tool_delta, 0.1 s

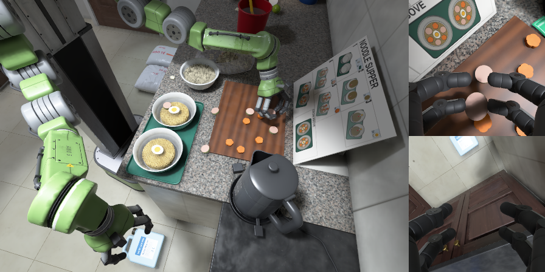R -178 573 47, 12 99 -12, 68 0 73, 59, tips 18 -38 147, 18 37 147, -18 37 147, -18 -37 147. L 275 622 465, 30 81 -50, -86 0 -51, 17, tips 18 19 129, 18 -14 128, -18 -20 130, -18 20 130. Base. Camera 1488, 1 86 52, 100 -1 0

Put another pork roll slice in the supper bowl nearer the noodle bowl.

R500500500500500500501t500500500i500500500m500500500r500500500 L493544473493502510507t500501502i500494503m500500501r500500501 B500500500
